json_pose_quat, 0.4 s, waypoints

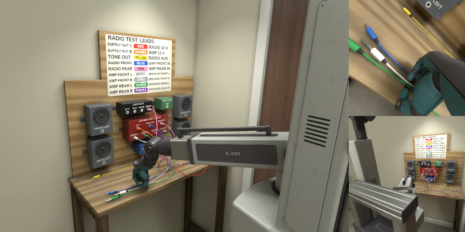R 586 287 859, -17 -2 -99, 97 18 -17, 6, tips 18 30 104, 18 65 105, 6 36 87, -9 32 78, -18 32 70. Base. Camera -273 644 1419, 83 -50 -24, -51 -86 2
{"arm": {"position": [0.586, 0.287, 0.859], "rotation": [0.058, -0.637, -0.766, 0.063], "gripper": 0.006, "thumb": [0.018, 0.030, 0.104], "index": [0.018, 0.065, 0.105], "middle": [0.006, 0.036, 0.087], "ring": [-0.009, 0.032, 0.078], "little": [-0.018, 0.032, 0.070]}, "base": [0.000, 0.000, 0.000]}

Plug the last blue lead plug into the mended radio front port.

{"arm": {"position": [0.593, 0.311, 0.888], "rotation": [0.073, -0.694, -0.715, 0.023], "gripper": 0.005, "thumb": [0.017, 0.030, 0.104], "ring": [-0.009, 0.031, 0.077]}}
